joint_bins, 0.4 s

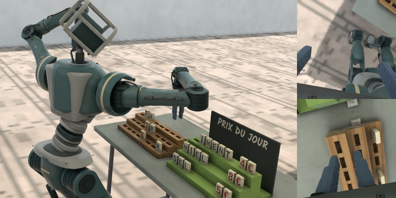R joints 97 64 -90 118 -84 94 -18, 394 -271 194, -1 0 -100, -95 31 1, 25. L joints 156 63 -106 116 136 -115 59, 268 277 434, 1 0 -100, 0 -100 0, 110. Torso joints 385. Base. Camera -1053 -1325 846, 72 62 -31, 66 -75 4

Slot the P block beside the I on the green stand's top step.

125 69 122 115 125 116 173 57 128 127 128 126 129 127 128 255 126 128 128 128
